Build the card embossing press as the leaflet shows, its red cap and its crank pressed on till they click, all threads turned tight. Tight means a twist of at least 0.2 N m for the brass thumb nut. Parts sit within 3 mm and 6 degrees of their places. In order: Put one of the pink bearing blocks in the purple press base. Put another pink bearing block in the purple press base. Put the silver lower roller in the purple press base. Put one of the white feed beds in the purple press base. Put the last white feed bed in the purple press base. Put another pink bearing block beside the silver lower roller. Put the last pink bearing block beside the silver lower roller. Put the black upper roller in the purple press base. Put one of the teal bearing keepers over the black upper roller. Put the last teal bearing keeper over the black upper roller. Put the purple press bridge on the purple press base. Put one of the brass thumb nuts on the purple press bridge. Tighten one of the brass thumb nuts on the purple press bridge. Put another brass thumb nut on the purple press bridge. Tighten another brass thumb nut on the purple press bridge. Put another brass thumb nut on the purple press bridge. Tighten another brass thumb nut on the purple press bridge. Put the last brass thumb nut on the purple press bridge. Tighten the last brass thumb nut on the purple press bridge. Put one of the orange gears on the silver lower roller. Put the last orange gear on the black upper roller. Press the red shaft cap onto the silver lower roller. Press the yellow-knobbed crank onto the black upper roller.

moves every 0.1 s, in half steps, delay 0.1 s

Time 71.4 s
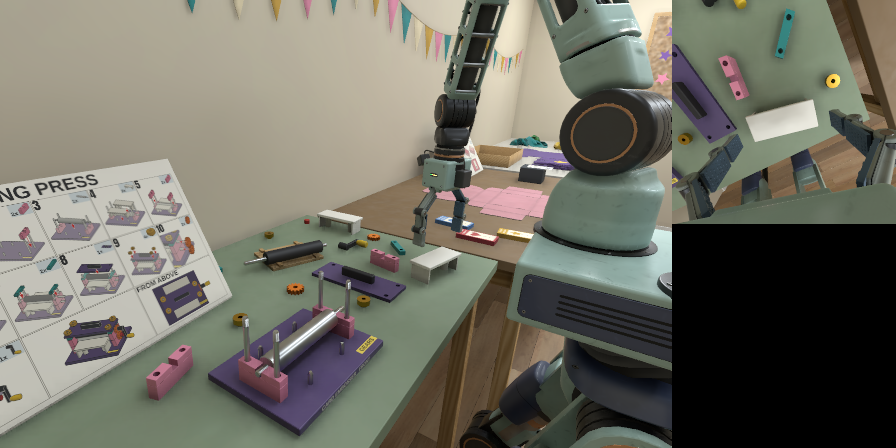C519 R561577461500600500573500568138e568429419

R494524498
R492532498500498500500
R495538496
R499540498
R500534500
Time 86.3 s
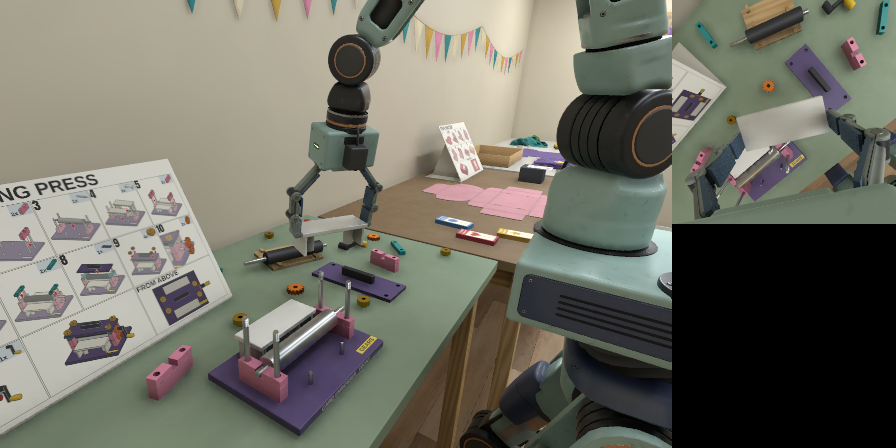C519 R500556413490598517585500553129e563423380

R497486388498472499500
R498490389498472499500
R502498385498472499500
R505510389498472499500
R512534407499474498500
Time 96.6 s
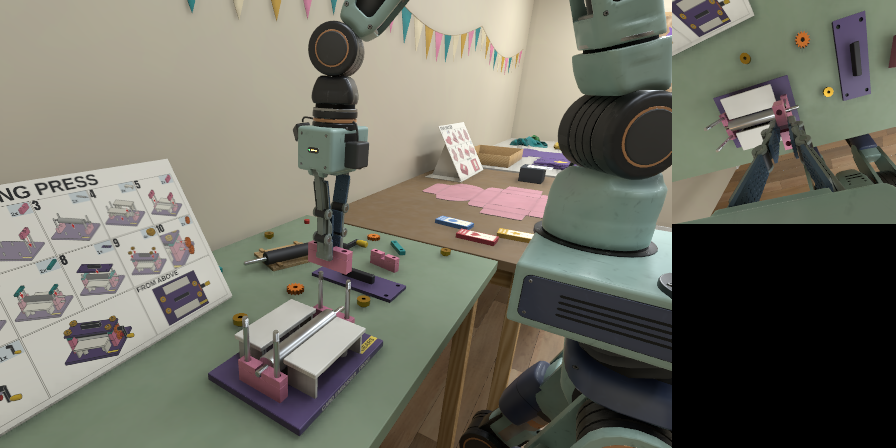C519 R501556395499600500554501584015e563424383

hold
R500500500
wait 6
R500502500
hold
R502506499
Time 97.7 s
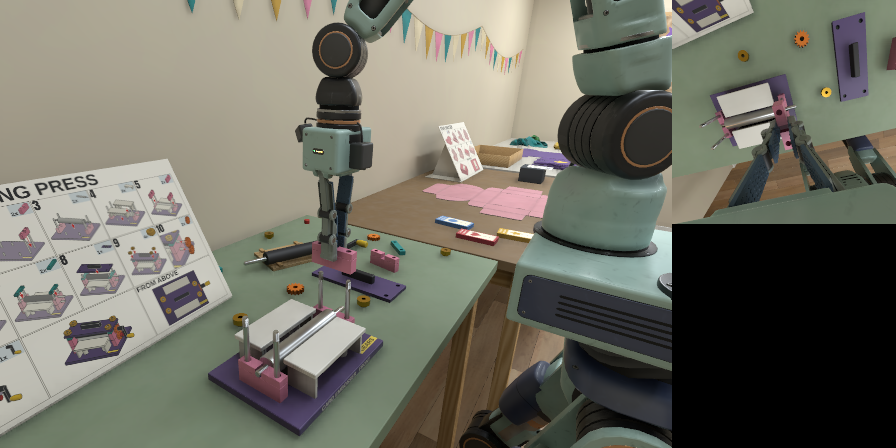C519 R502557395500600500554500584015e563424383

R504510499
R502516501
R500518500
R500516500
R500512500
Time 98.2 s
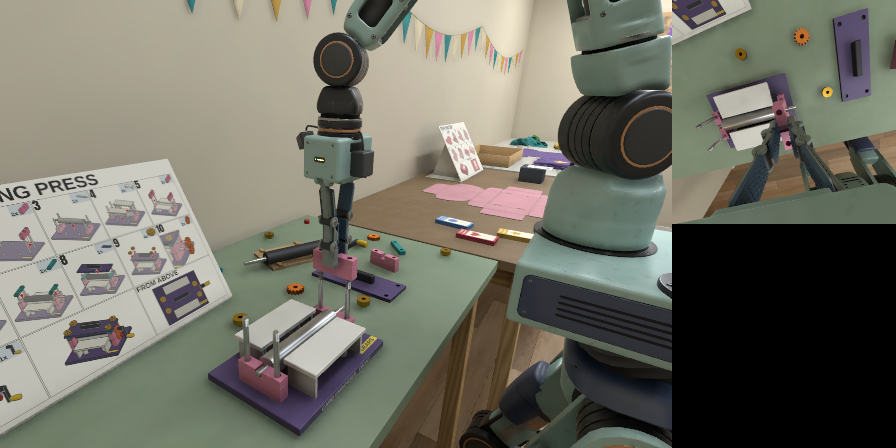C519 R502560395500600500554500584015e560425383

R501506504
R500504506
hold
hold
R500506500
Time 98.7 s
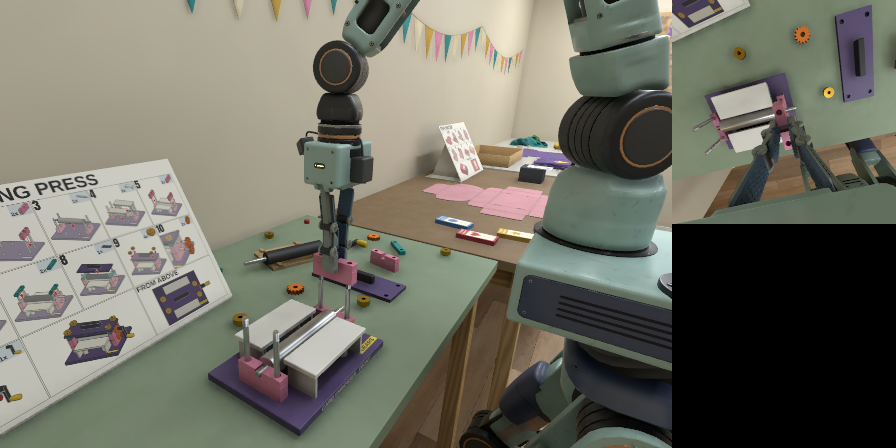C519 R502562395500600499554501584015e559425383

R501512498
R501516496
R501516496
R501524498
R500538500
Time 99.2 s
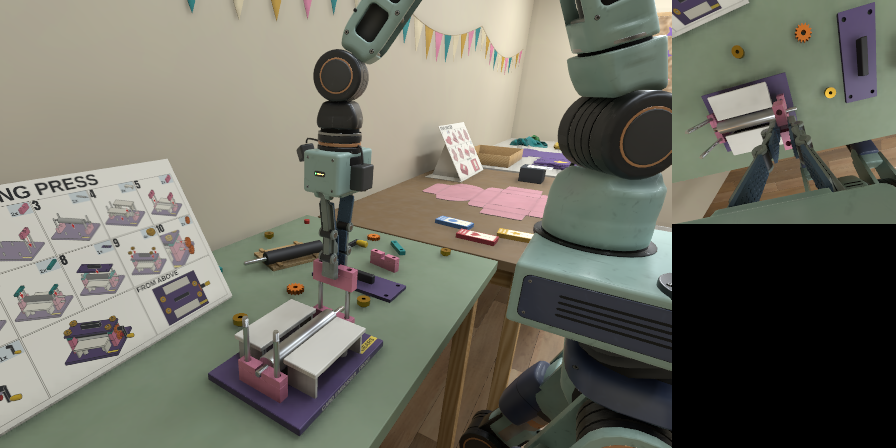C519 R502565395500600500554500584015e556426383

R499554502
R500558500
R500542500
R500522500
hold
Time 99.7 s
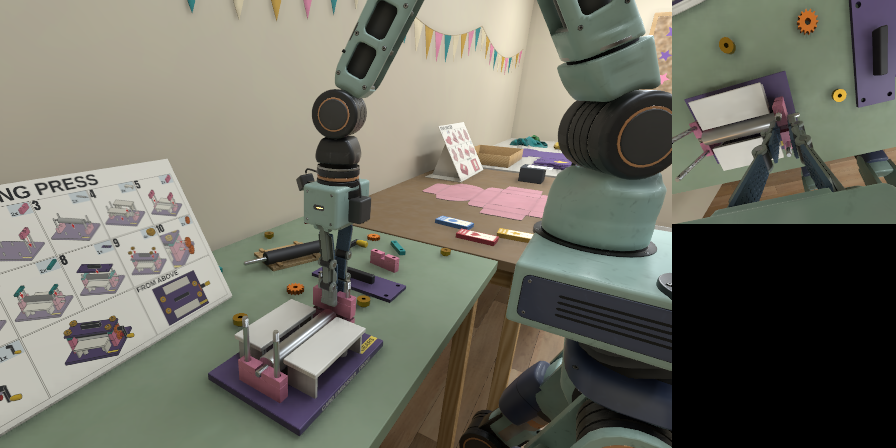C519 R502577395500600500554500584015e547431384

hold
R500504500502500501514
hold
hold
hold
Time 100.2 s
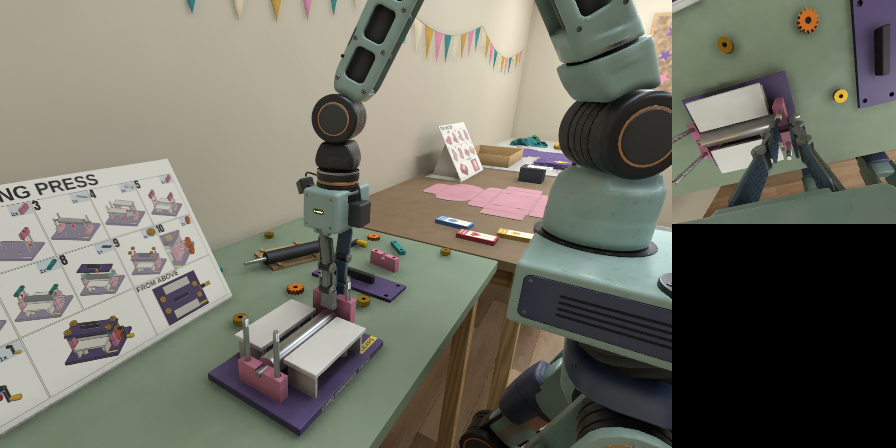C519 R502578395500600501554500584021e546432383

R500498500
hold
hold
R500486500
R500470500
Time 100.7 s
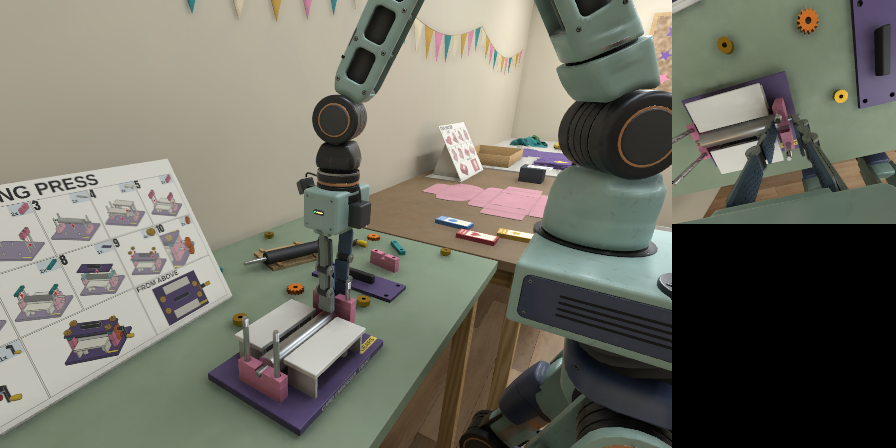C519 R502578395500600501554500584029e546432383

R500448500
R501430504500500500507
R510426522500502500500
R521434546500504500500
R531458576501506498500
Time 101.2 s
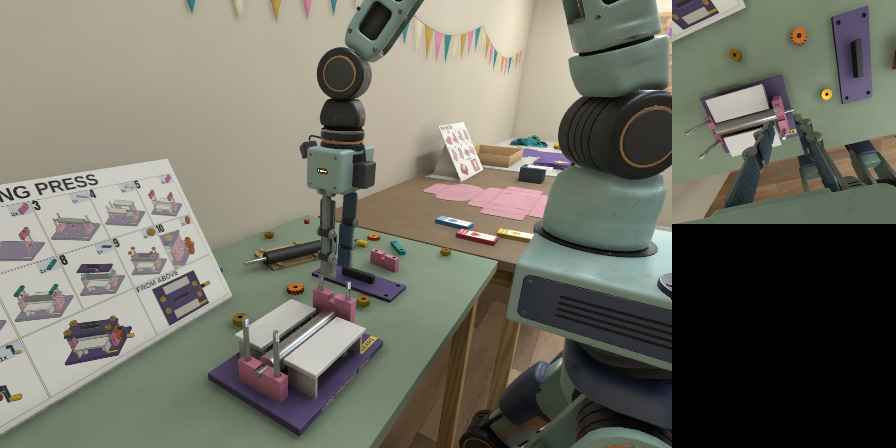C519 R504562398499600501555500584036e558425383

R537482597501508498500
R541504605498510499500
R543514605500510500500
R543522605501508498500
R542528603502508499500
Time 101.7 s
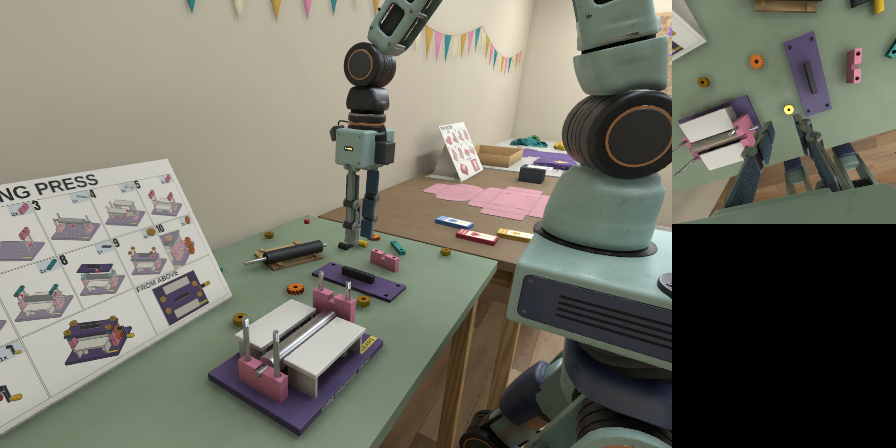C519 R515560424500600500561500579036e564423391

R540532600502508501500e469516541
R540534600502508501500e469520547
R539538600502510501500
R539542600502510499500
R536540588502508501500
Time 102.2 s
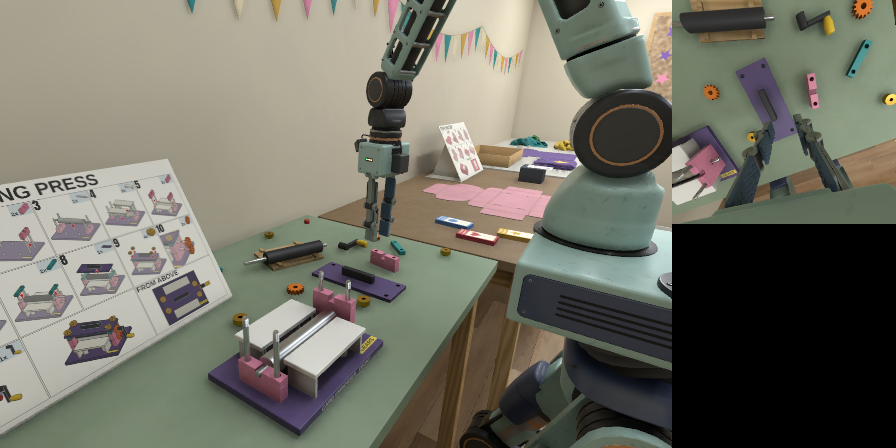C519 R526569451500600500568500574036e557428404

R532538574502506501500
R523530555502504501500
R512522535501504498500
R505510516
R503502505502500501500
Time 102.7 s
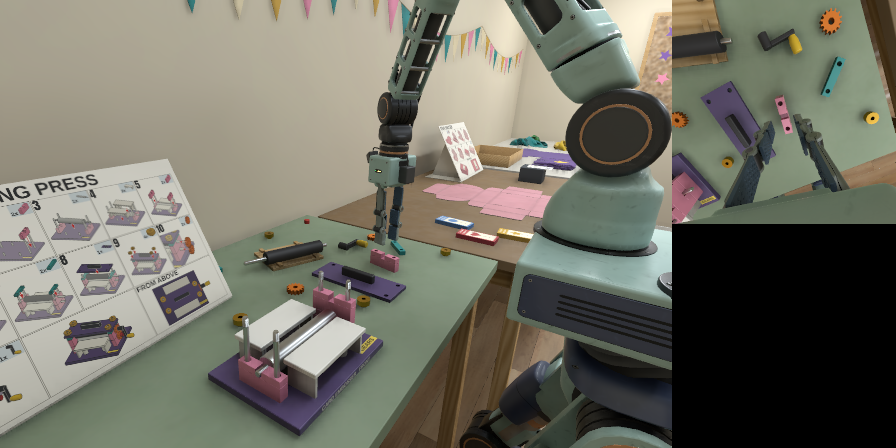C519 R532577466500600499571500571036e553436418

hold
R499500498
hold
R498506499
R500512500
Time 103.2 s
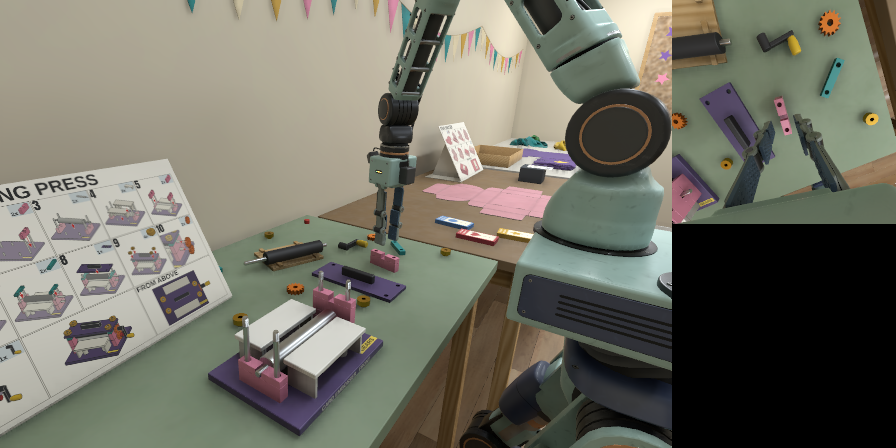C519 R532577467500600500571500571036e553436418

R500522500
R498532501500498500500
R498540501
R500542500
R500534500
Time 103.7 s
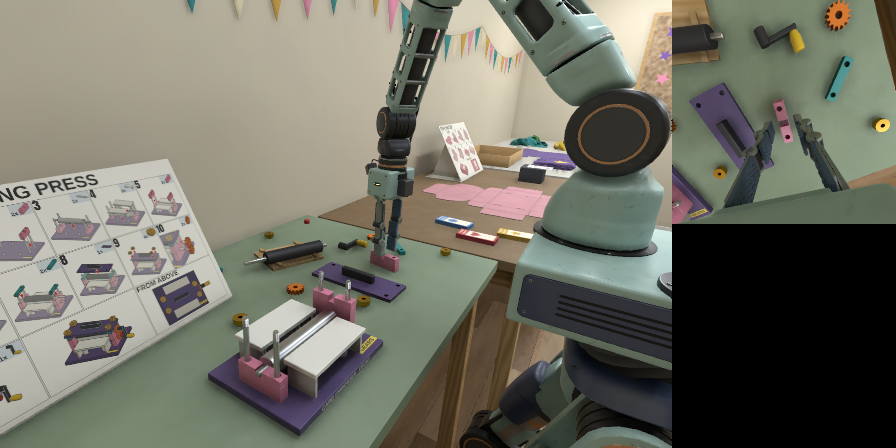C519 R532585467500600500570500571036e550439423

R499522502500500500464
R500510500
R500504500
hold
hold
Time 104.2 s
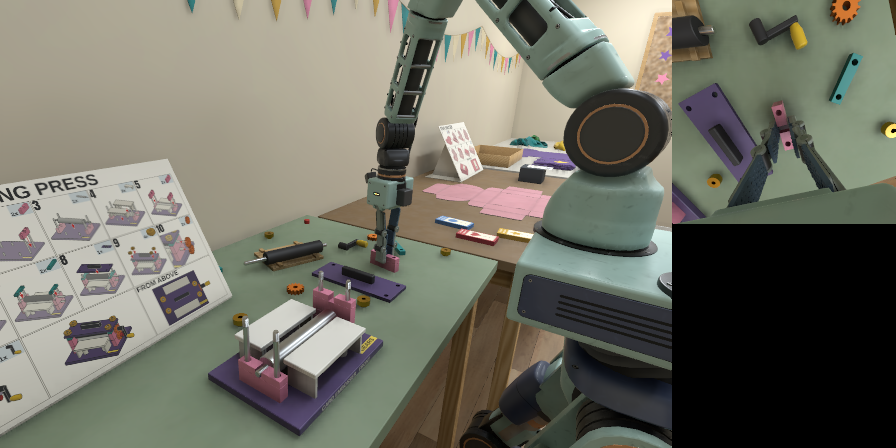C519 R532590467500600500570500571015e548443426

hold
hold
hold
R500490500
R499476498
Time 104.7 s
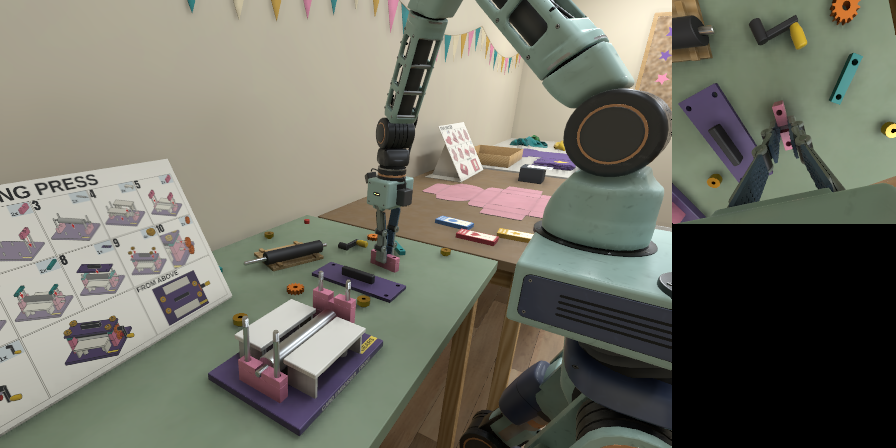C519 R532590467500600500570500571015e548443426

R495456488
R487444475500498500500
R472440449501496498500
R459444423499494498500
R454448411499494498500
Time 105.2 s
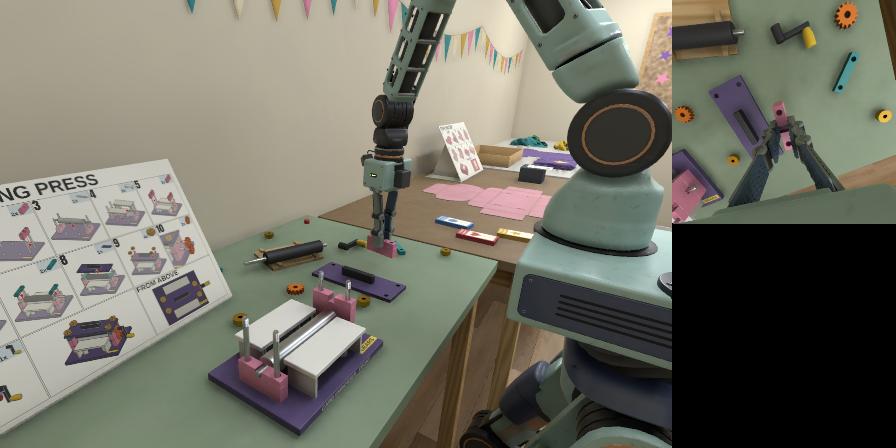C519 R528577459500600500569500573015e552435416

R455450409498494499500
R454448411498494499500
R454446411498494499500
R453452408498494499500
R455462407496494499500
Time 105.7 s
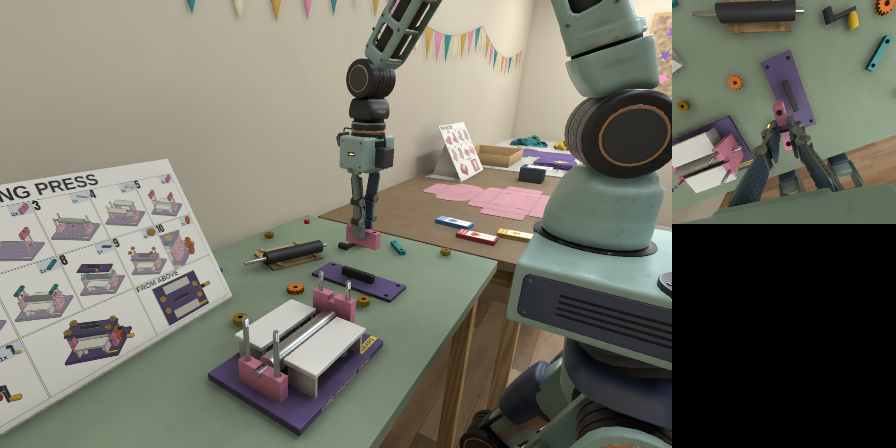C519 R515562435501600501565499576015e557427397

R453470402496494499500
R451476399498496499500
R453482400500496500500
R454486398498494499500e495502463
R454488396498494501500
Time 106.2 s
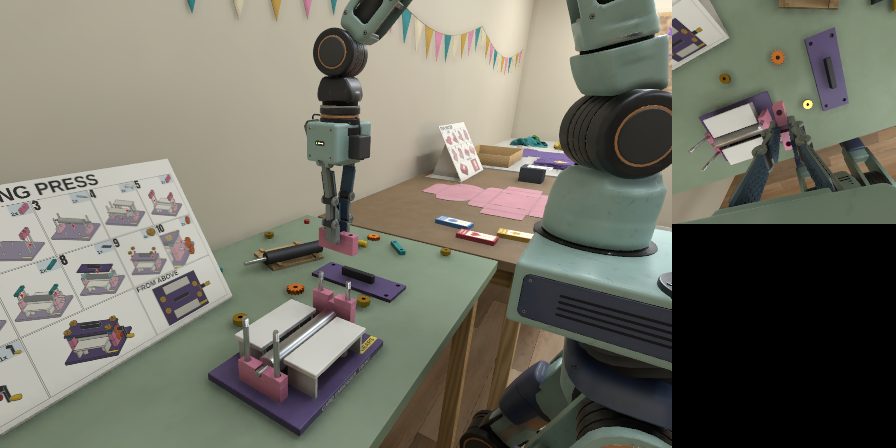C519 R502555408502600500561499579015e561424387

R452492396499494502500
R454494396499494502500
R454498396
R454500398499496502500
R456502399499494502500
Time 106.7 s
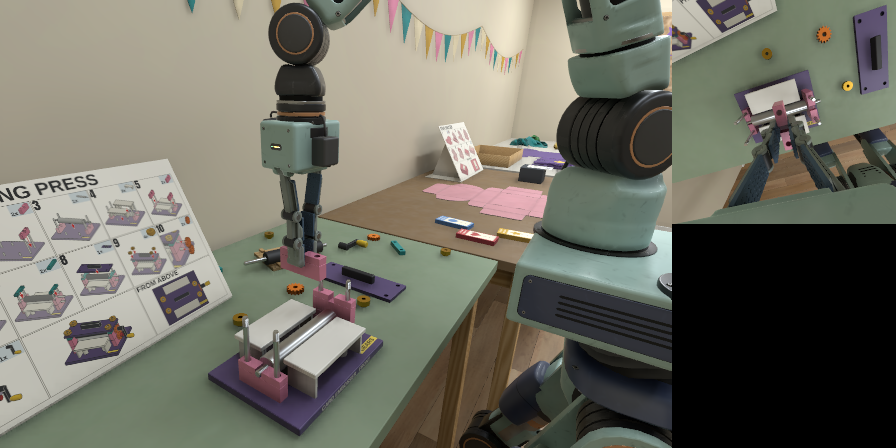C519 R489554380501600500557499582015e557426377

R459506410
R465510424499496502500
R476512449
R487510469
R494506486
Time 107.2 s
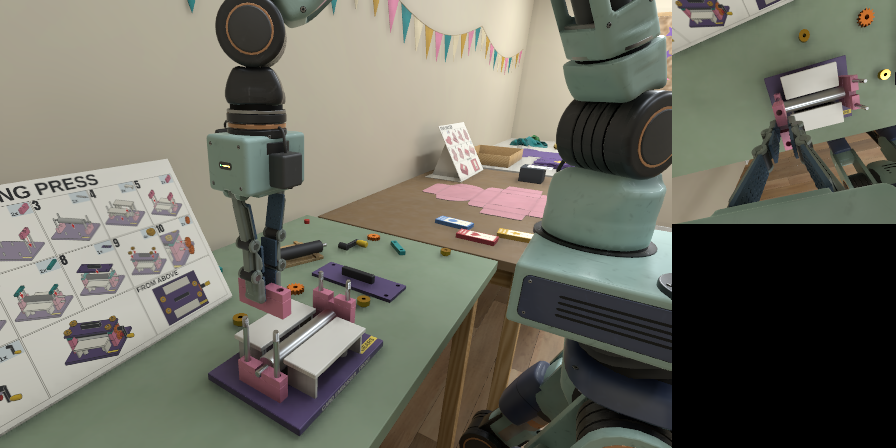C519 R480556360500600501554499584015e549431369

hold
hold
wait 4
R499502502
R498504501
R498506501
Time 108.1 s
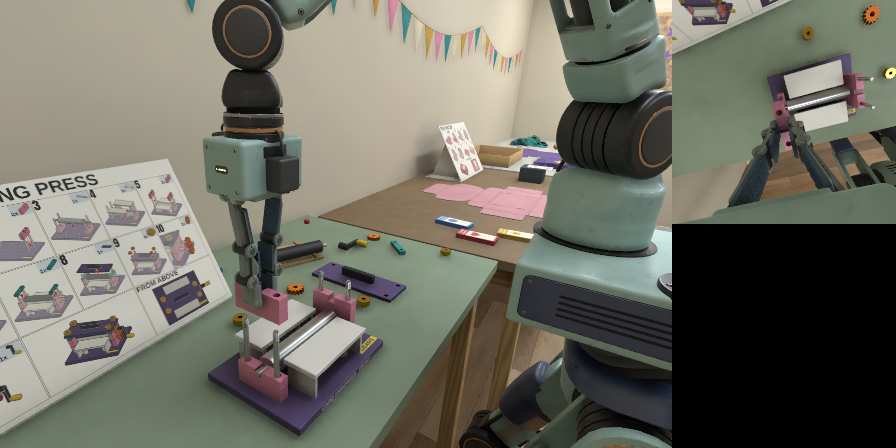C519 R479557359500600500554500584015e548432368

R498508501
R498514501
R498520501
R500518500
R500512500
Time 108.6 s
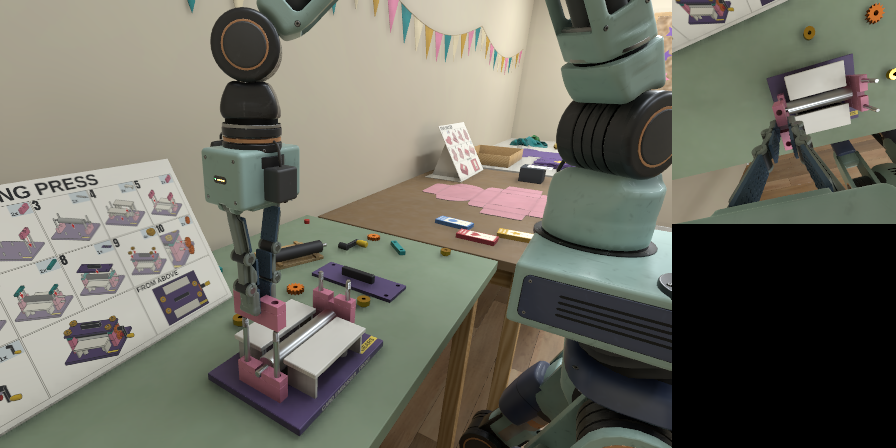C519 R479560360500600500554500584015e546433368

R499506504
R498504506
R498502506
hold
hold
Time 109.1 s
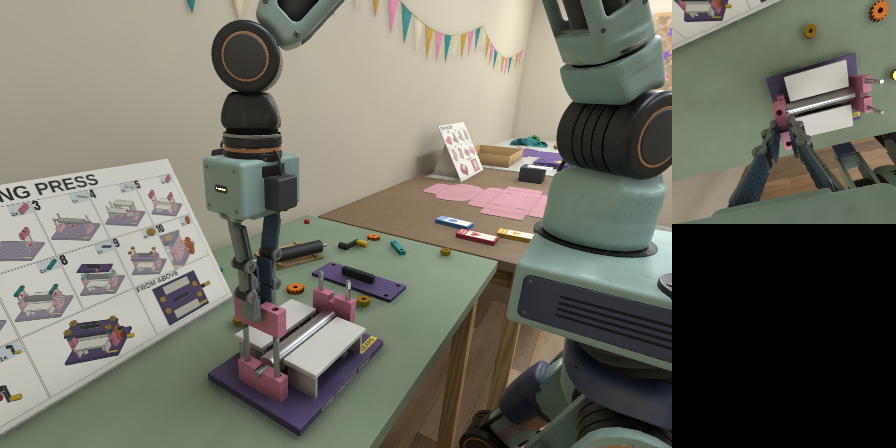C519 R479562360500600500554500584015e545434368

R500506500
R501512496
R501516496
R501516498
R500526500
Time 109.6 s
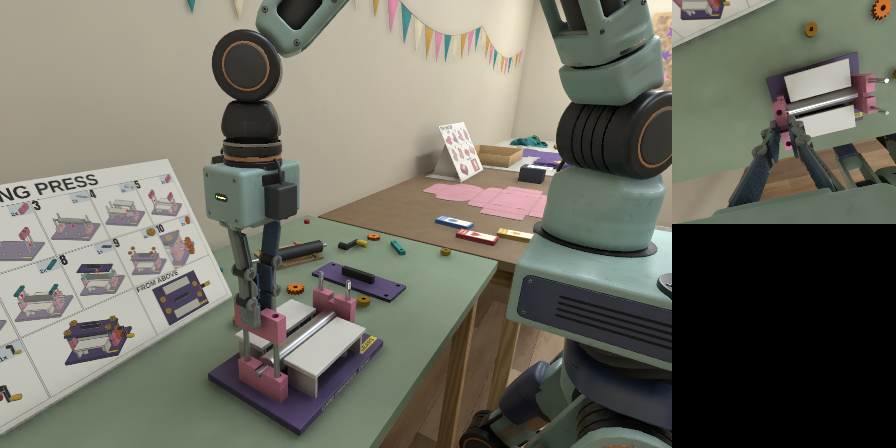C519 R479564359500600500554500584015e544435367

R500538500
R500550500
R500556500
R500542500
R500524500
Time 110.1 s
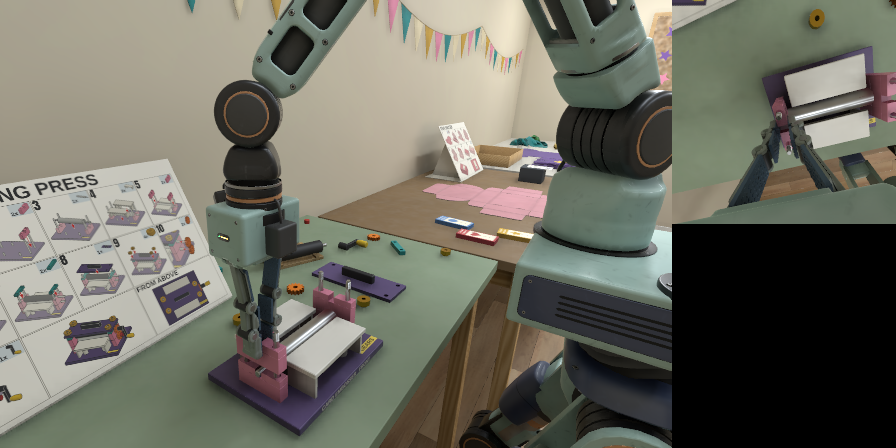C519 R479576360500600500554500584015e538440366

R500508500
hold
hold
R500502500500498500514
hold
R500502500500500500500
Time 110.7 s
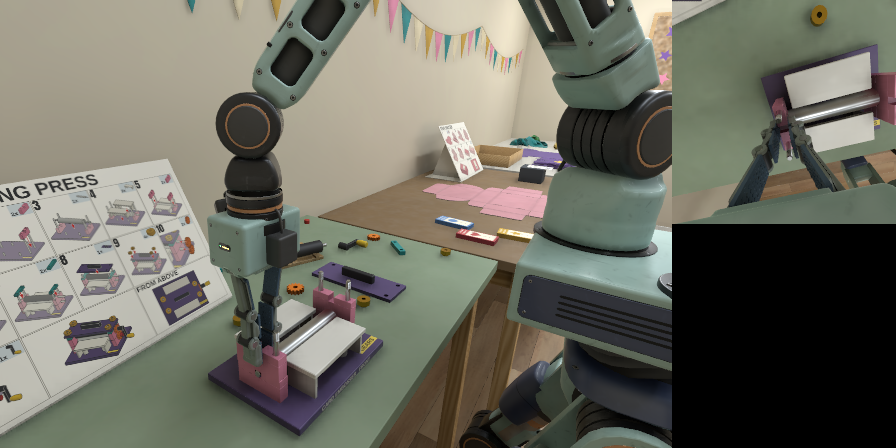C519 R479578360500600500554500584017e536441365

hold
hold
hold
R500488500
R500474500
R500454500
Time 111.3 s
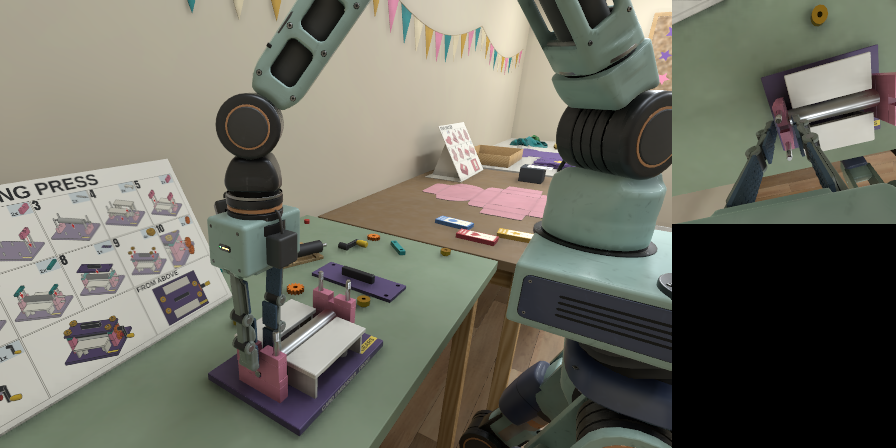C519 R479577359500600500554500584029e537441365

R499438504500498500513
R501426517500494500500
R501428538500488500500
R499456571500478500500e522480532
R497484597501470498500
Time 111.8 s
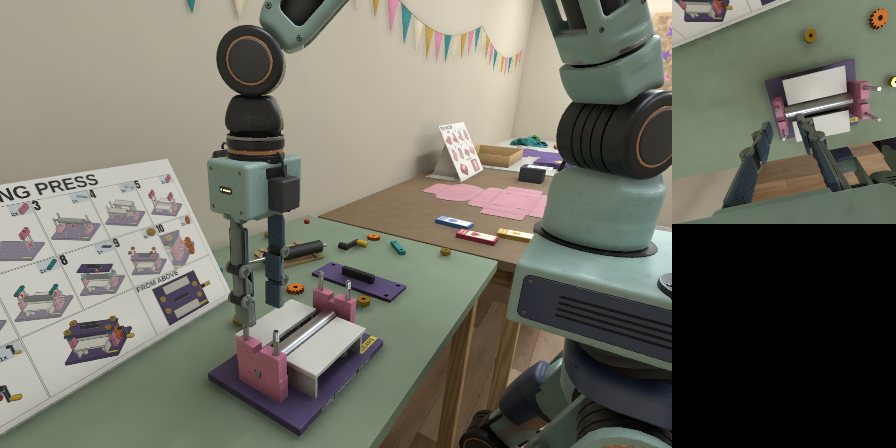C519 R479561363499600500550500587042e546433370

R497500612501468498500
R498506616500466500500
R499510613500466500500
R498512615502466501500
R497512612502468501500
